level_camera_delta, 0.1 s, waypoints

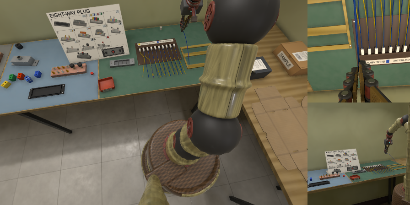R 172 526 730, -3 94 34, -99 1 -12, 1. Base. Camera 737, 0 91 42, 100 0 0

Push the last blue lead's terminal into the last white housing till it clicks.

R440500490496501500499 B500500500
